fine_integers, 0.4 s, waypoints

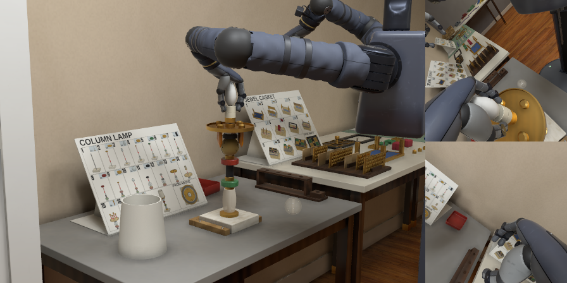R 427 -214 474, 0 0 -100, 98 -22 0, 50, tips 15 14 124, 24 79 125, 6 79 125, -10 40 67, -21 39 60. L 484 121 361, 0 0 -100, 43 90 0, 34, tips 15 -23 124, 23 -72 126, 6 -71 125, -10 -40 66, -22 -39 60. Base. Camera -208 1562 560, 45 -87 -19, -89 -46 0
42713,-21409,47361,24537,19581,28,5007,1502,1408,12402,2360,7917,12513,603,7913,12488,-992,3999,6651,-2134,3909,6001,48384,12127,36057,6873,30651,56,3358,1521,-2279,12398,2339,-7152,12556,639,-7123,12504,-976,-4023,6582,-2172,-3909,5960,0,0,0

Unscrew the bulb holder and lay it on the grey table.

42707,-21445,47354,24545,19588,28,5028,1514,1384,12404,2358,7890,12493,600,7931,12492,-979,4069,6590,-2147,3916,5954,48322,12062,36065,19557,24603,29,3373,1534,-2263,12399,2335,-7128,12553,640,-7101,12499,-989,-4014,6615,-2157,-3909,5964,-1,-3,-2
